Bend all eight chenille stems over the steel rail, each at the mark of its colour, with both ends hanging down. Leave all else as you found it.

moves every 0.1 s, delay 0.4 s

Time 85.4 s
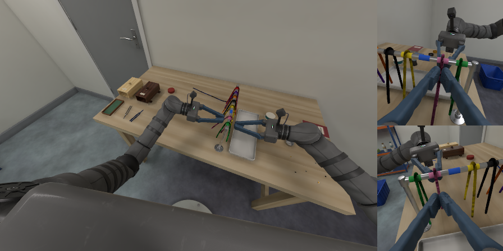C552 R555620343416531544545498589000e636601235 L542615348596511476475506403002e436628295

hold
hold
hold
hold
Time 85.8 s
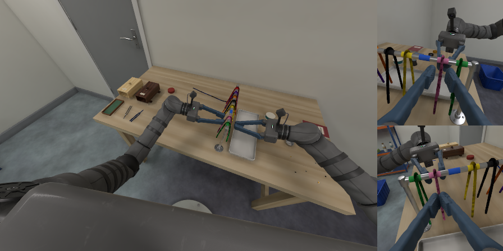C552 R555620343416531544545498589000e636601235 L542615348596511476475506403020e436628295

hold
hold
hold
hold
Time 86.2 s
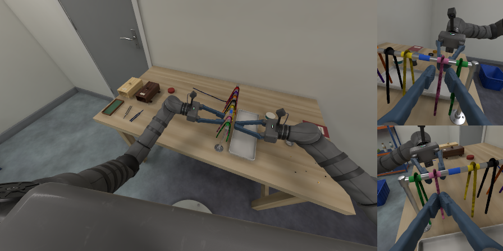C552 R555620343416531544545497589000e636601235 L542615348596511476475506403020e436628295

hold
hold
hold
hold
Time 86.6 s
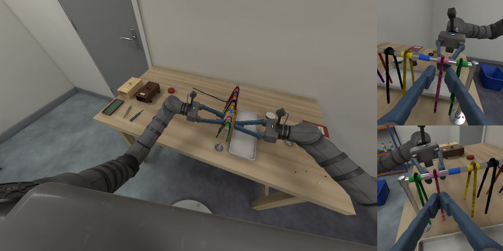C552 R555620343416531544545498589000e636601235 L542615348596511476475506403020e436628295

hold
hold
hold
hold
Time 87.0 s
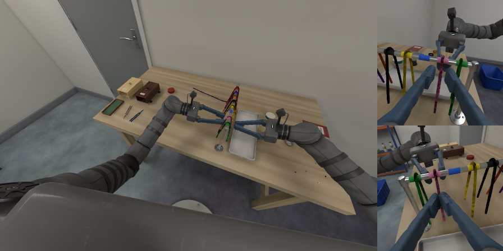C552 R555620343416531544545498589000e636601235 L542615348596511476475506403020e436628295

R511495497500500500540 L489500505
R521487496500500500540 L476501510
R527471504499503499540 L463502517500497504500
R525458516497506499540 L457503521499494508500e470494502
R516451531495512498540 L456504523497490512500e468494501
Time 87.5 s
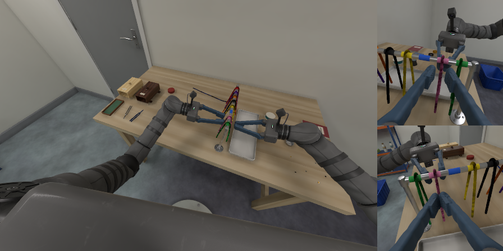C552 R555620342415531544545498589000e636601235 L542615348596511476475506403020e436628295

R506453543493517498540 L458505523496488515500e468493501
R497459551492521497540 L461506523496486518500e469491502
R492464557492523497540 L462506523496485519500
R489470560491524497538 L463506523496485519500
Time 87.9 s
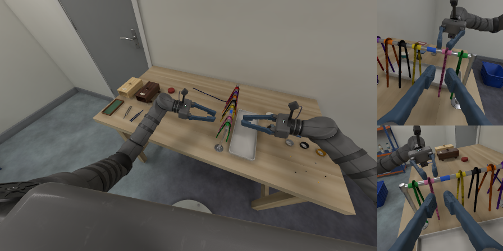C552 R563610345418532547549499587028e640596234 L530615353597516480479504402020e429627297

R487476563491524497500e480496562 L462507524496485519500
R486482565491524497500 L462507524496485519500
R484488566492524497500 L463507524496485519500
R484494566492524497500 L463507524495485519500
